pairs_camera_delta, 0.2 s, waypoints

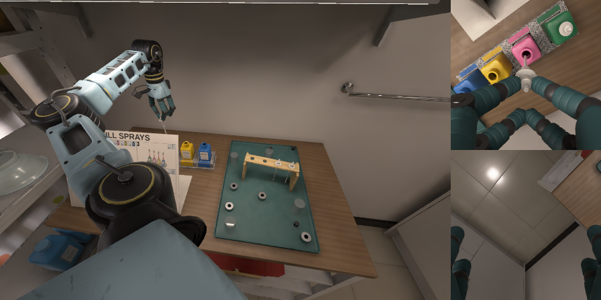R 505 157 202, 0 73 68, -58 -56 60, 112, tips 19 -66 131, 19 66 131, -19 66 131, -19 -66 131. L -238 -140 678, 0 73 68, -77 -43 47, 7, tips 18 12 130, 19 -11 130, -19 -6 131, -19 5 131. Base. Head 55 43. Camera 607, 0 -73 -68

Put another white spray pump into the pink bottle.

R: position x=+0 y=+0 z=+0 rotation rx=+0.0 ry=+0.0 rz=+0.0 index index_x=+0 index_y=+0 index_z=+0 middle middle_x=+0 middle_y=+0 middle_z=+0 ring ring_x=+0 ring_y=+0 ring_z=+0 | L: position x=+0 y=+8 z=+7 rotation rx=+0.4 ry=-0.3 rz=+0.4 grip=-7 thumb thumb_x=+0 thumb_y=-8 thumb_z=-4 index index_x=+0 index_y=+14 index_z=-7 middle middle_x=+0 middle_y=+16 middle_z=-9 ring ring_x=+0 ring_y=-16 ring_z=-9 | base forward=+0 left=+0 turn_left=+0.0
